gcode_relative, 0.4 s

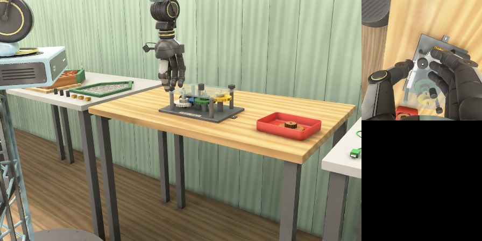R 555 207 123, 4 6 -100, 53 84 7, 35, tips 0 -31 176, 30 27 178, 0 28 178, -30 28 178. Base. Camera 354 -1092 387, 17 94 -30, 98 -19 -3

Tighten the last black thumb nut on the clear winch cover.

G91 G1 X-0.1 Y0.0 Z-2.9 A0.0 B0.0 C0.0 S32.2
M100 (thumb) 0.0 2.3 0.3
M100 (index) 0.0 -2.1 0.1
M100 (middle) 0.0 -2.3 0.0
M100 (ring) 0.0 -1.6 -0.1
